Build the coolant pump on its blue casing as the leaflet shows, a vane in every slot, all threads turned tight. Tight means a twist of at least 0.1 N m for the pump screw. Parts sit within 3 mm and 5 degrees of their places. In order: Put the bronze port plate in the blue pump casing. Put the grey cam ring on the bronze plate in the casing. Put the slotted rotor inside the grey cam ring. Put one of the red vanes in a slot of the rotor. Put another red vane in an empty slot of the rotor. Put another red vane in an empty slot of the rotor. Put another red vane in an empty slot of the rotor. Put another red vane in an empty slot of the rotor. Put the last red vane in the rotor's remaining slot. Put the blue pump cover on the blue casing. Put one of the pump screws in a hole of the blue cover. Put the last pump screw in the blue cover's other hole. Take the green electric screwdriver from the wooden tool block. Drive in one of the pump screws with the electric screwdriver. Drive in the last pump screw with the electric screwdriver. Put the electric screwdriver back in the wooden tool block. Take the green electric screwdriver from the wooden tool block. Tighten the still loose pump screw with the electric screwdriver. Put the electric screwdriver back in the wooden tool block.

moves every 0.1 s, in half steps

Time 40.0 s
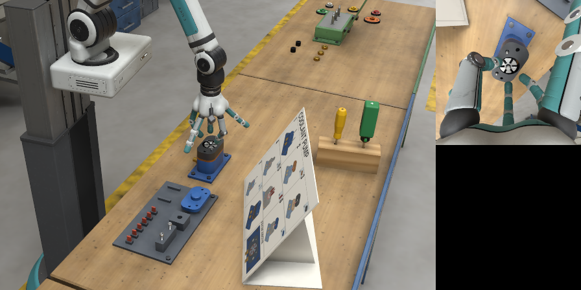C533 R503723604502600504439498579045t500469647i613463629m518525647r482525647l390464631e450577629

Rl497499497
hold
R495498496500502500500t500502500m499498500r501498500l499500499
R484496474500508500500t500505500m497495500r503495500
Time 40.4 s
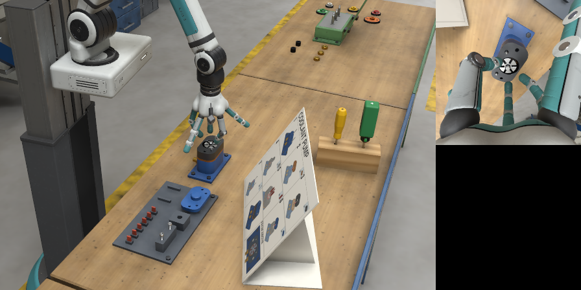C533 R502723603502600504440498580043t500470647i613464629m517524647r483524647l389464631e450577628

R468494449499516498500t500508500m495493500r505493500
R453494423498524497500t500510500m494491500r506491500
R444496410498530497500t500503499m499498499r501498499
R442498406499530498500t500507497i498500501m496494497r505494497l499500499
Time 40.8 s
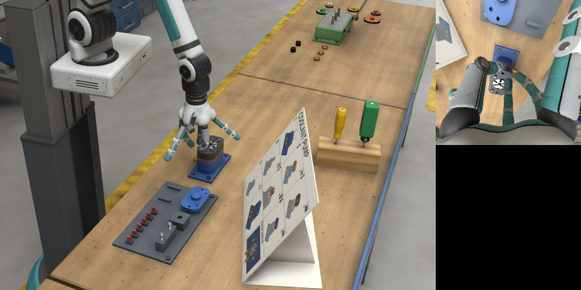C533 R492722586504600502457500590026t500479646i613464629m513517646r487517646l389464631e445576623

R444500405499530498500t500502500i500500499m498498500r502498500l498499498
R444502405496532498500t500503501i501500499m498497501r502497501
R443504408496532498500t500502501r501498501
R443506408499530498500t500505497i499500501m497496497r503495497l499500499
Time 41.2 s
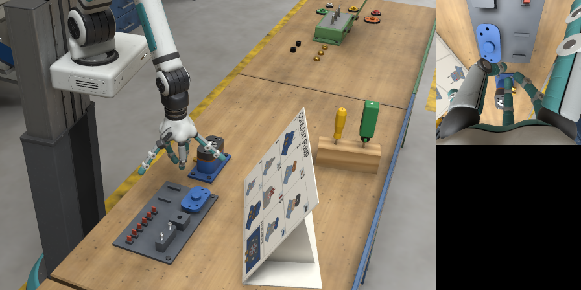C533 R480723566507600500479501598018t500483646i613463629m510514647r490514647l389464631e440578614

R442508406499530498500t500501500i500500501m499499500r501499500l498500498
R443510408498530497500t500503499i499500501m498497499r502498499l499500499
R443510408498530497500t500506497i495502504m496495497r504495497l501500501
R443514408498530497500t500499502i499500500m501501501r499501501l497499497
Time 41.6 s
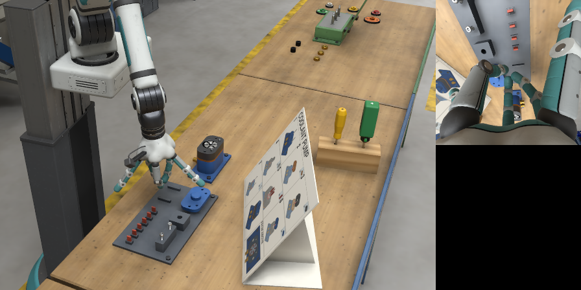C533 R468726545509600498502501600008t500488644i608465633m507510644r493510644l390464632e435582603

R444518410499530498500t500496503i504499496
R445522412499532498500t500495503l497499497
R446526413500530496500l497499497
R449534418500528496500i504499496m500501500
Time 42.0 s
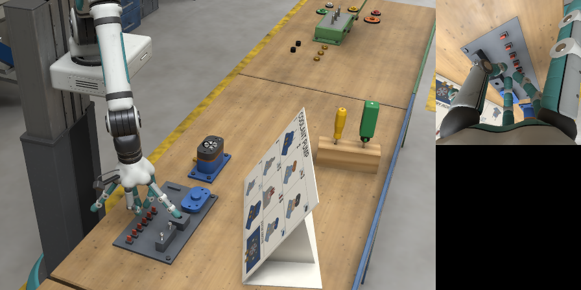C533 R456731525511599497525500597017t500483647i611464631m510513647r490513647l389464631e431589591

R456540429498528497500i503499497
R469540451498522497500
R481538474499516498500
R492532491
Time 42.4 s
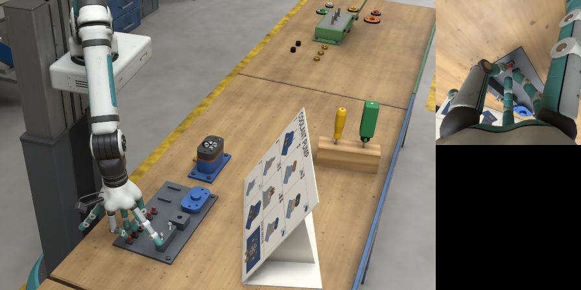C533 R450741515513599495540500592017t500483647i611464631m510513647r490513647l388464630e428598581

R497524499498504501500
R499516503
R500512504
hold
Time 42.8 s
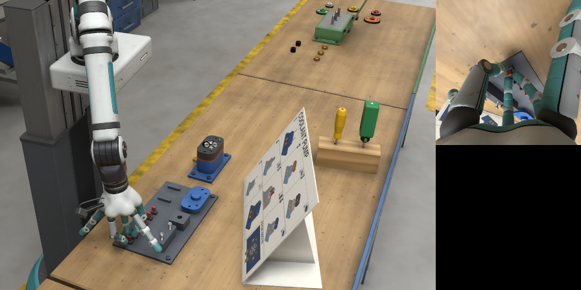C533 R450745515512599494541500591017t500483647i611464631m510514647r490513647l388464630e428601579

hold
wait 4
R500498504
hold
hold
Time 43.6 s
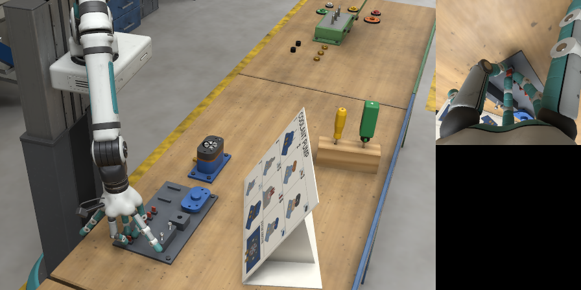C533 R450744515512599494541500591017t500483647i611464631m510514647r490513647l388464630e429601579

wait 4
Rt500504500i502499498m498497500r502497500l499499499
Rt500506500m497496500r503496500
R498498504t500506500m497496500r503496500
Rt500502499m499499499r501499499l499500499
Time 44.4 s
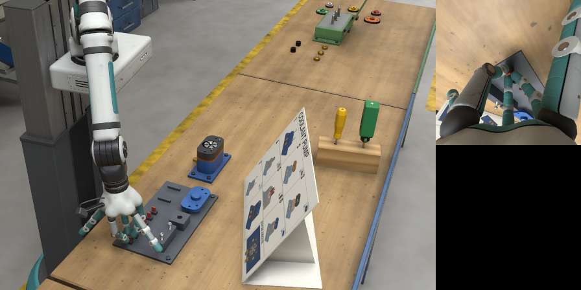C533 R450744515512599494541500591008t500489647i612464630m507510647r492510647l388463630e428601579

Rt500505498i499500501m497496498r503496498l501501501
Rt500501500i500500499m499499500r502498500l500500499
R499492503t500501499m499499499r501499499l499500499
R499484503t500504497i499500501m498497497r503497497l499500499
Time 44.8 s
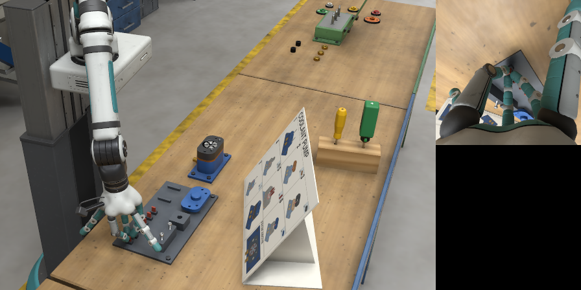C533 R450744516512599494541500591005t500490646i610464632m507509646r493509646l391464632e428601580

R499476503t500507496i497501503m496495496r504495496l502501502
R499470503i495502504l505502504
R506460513502496499500i493502505r504495497l506502505
R515448528502492499500i494502505m496495497l506502504
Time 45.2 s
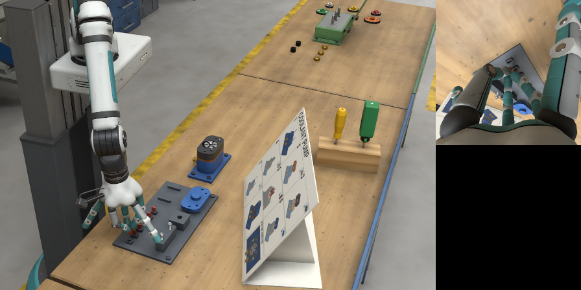C533 R451736517513599495539500592003t500492645i603466637m507508645r493508646l396466637e428597583

R527444551500488500500i494502504l506502504
R539450575500486500500i494502504
R545460588500486500500r505495497l506502504
R547468591500486500500i496502503m495495497l506502504
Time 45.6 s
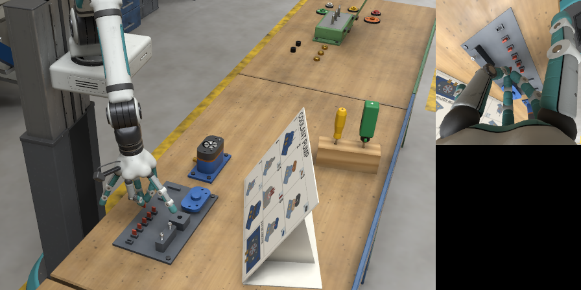C533 R460726533513599496529500596003t500492645i598468641m507508645r494507646l403469641e430586595

R550474592500484500500i496501502r505495496
R551480593502484499500
R549484594502486499500
R549486594502486499500i498501501
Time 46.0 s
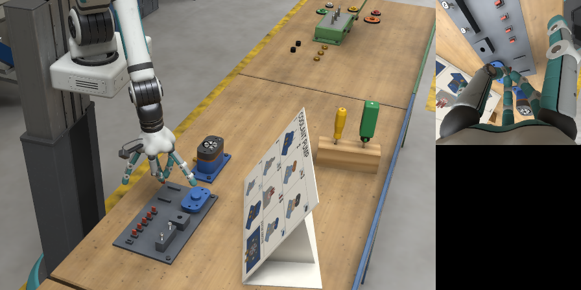C533 R471722554513599497518500598003t500492646i594469643m507508646r494507646l406470644e434579607

R550488596502484499500i497501501r505496497
R551490593500484500500
R551490593500486500500t500505498i497501501
R551492593502486499500
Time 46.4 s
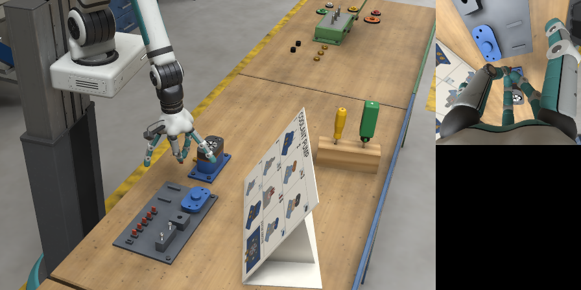C533 R483720575513599498507501600003t500492646i590471644m507508646r494507646l406470644e437575618

R549494594502484499500t500504498m496496497
R549496594502484499500r504496497
R549498590501486497500t500503498i501500500m497497497r504497497l499499499
R544500583501486497500t500502499i502499499l498499499
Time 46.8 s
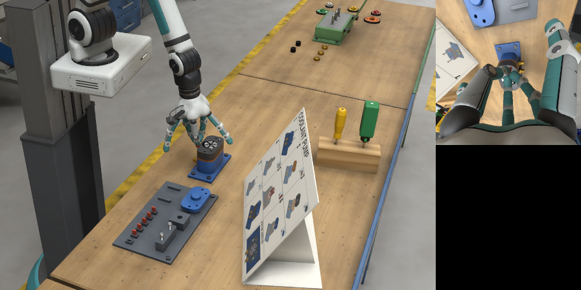C533 R494720595514599500495501600003t500491646i590471644m507508646r494507646l406469643e440573627

R536502569502488499500i504499498m497497498r503498498l498499498
R526502550502492499500t500503498m496497498r503497498
R515506528502496499500t500504498i501500500m497497498
R505510511i499500501l503501501
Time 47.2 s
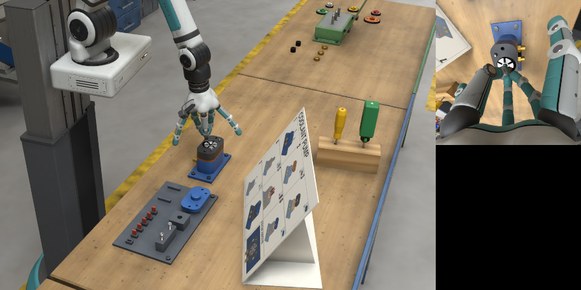C533 R499721605514599501490501599003t500491646i593470643m507508646r493507646l405469642e443573631

R500508500l504501502
hold
hold
Rt500503498i501500499l499500500
hold
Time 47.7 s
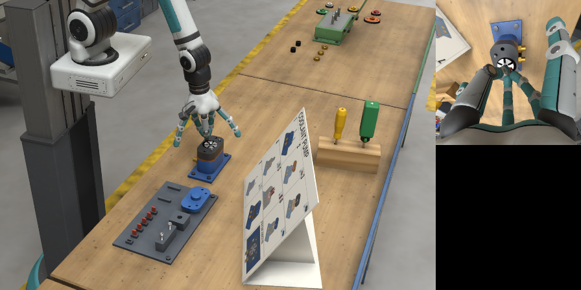C533 R499722604514599501490500599003t500491646i592470644m507508646r493507646l408470644e444574630

Ri502499499l498500499
hold
R496500498
Rt500504498i499501501m496497498l501500500
Ri498501501l502500501
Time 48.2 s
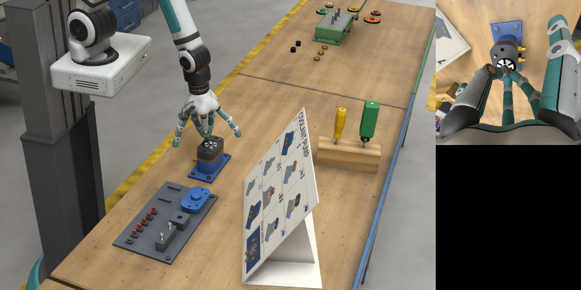C533 R499722604514599501490500599003t500491646i594469643m507508646r493507646l406470643e444574630

Rl503501501
hold
hold
Rm497497498l499499500
Rt500503499i501500499l498499499
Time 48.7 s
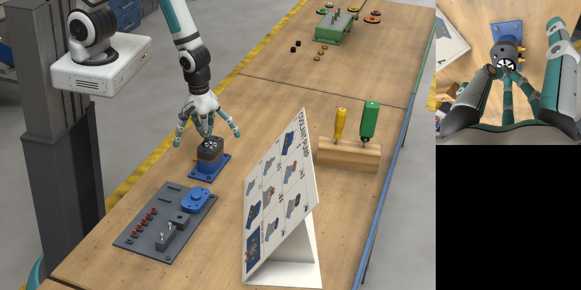C533 R499722604514599501490500599003t500491646i592470644m507508646r493507646l408470644e444574630

Rl497499499
Ri502499499
Ri503499499r503498498l497499499
Rt500502499i504499498r503498499l497499498
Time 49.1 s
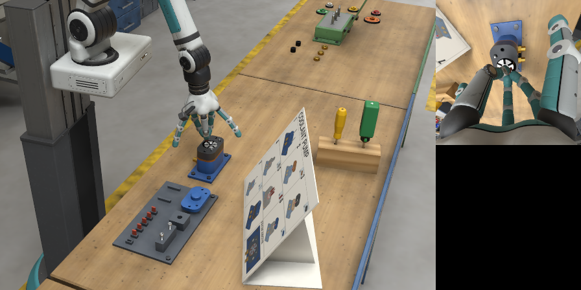C533 R499722604514599501490500599003t500491647i595469642m507508646r493507646l405469642e444574630

R497498499499498498500i504499497m498498499r502499499l496499497
R496502500489498497500i505498496l495498496
R495504503479496497500i506498496m499499499r502499499l494498496
R496502505479496497500t500501499i506498496l494498496
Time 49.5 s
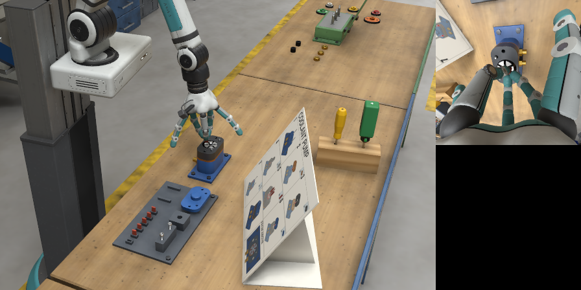C533 R499723604516598492487510599004t500491647i601467638m507508646r493508647l400467638e444573632

R496502505485498498500i506498496m499500499r502500499l494498496
R495502503485498498500i505498496l495498497
R497502502486498497500t500502499m498499499r502498499
R498506501t500504498i500500501m497497498r503497498l501500501
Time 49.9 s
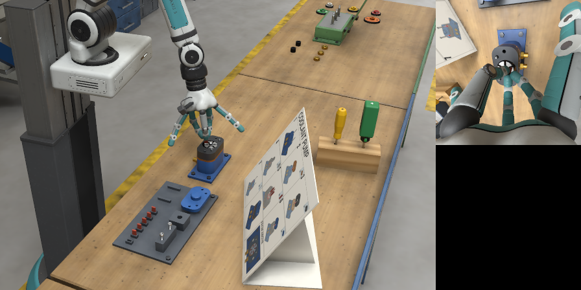C533 R499724605518597482486521597004t500491646i606465634m507509646r493508647l394465635e444573635

R498508501t500505498i497501503m496496498r503496498l504502503
R499508498i494502504l505502504
R497508499t500503498i496501503m497497498l505502504
R497508499i497501502r503498498l504501503
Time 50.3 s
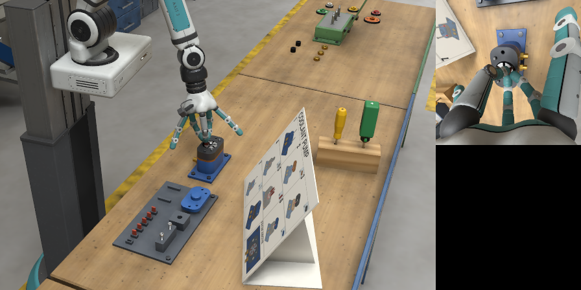C533 R499726605518597482486521597003t500492646i602467638m507508646r493508647l399467639e446574634

R497508499t500501499i498501501m498499499r502499499l501500500
Ri500500499m499499499l497499498
R497502499i503499498m498499499l497499498
Rt500502499
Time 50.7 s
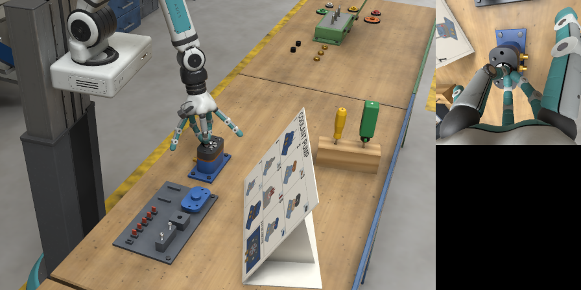C533 R499727605518597482486521597004t500491646i602467638m507508646r493508647l397466638e447574633

Rm498498499l498499498
hold
R499496498t500501500i499500500m499499500r501499500l499500500
Rt500499500m500501500r500501500l501500501
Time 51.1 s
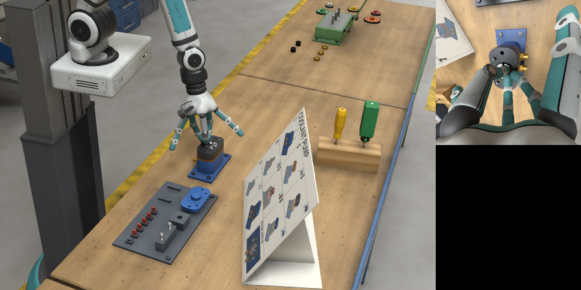C533 R499727605518597482487521597005t500491647i602467637m507508647r493508647l396466636e447574633

Rr500501500
Rt500499500m501501500r499501500
Rt500499500m501501500r499501500
Rt500496500i503499498m502503500r498503500l498500498
